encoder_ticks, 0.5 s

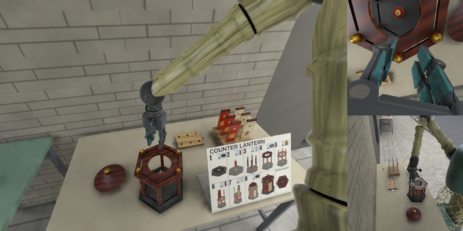R joints 141 22 37 122 -54 -47 97, 594 -69 277, 1 1 -100, 55 83 1, 38. Torso joints 681. Base. Head -15 37. Camera 134 -23 763, 77 -20 -61, -26 -97 0
3653,2294,2469,3441,1429,1508,3155,38,681,0,0,2048,1877,2474

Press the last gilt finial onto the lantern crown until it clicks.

3631,2402,2414,3367,1390,1442,2972,38,681,0,0,2048,1878,2474
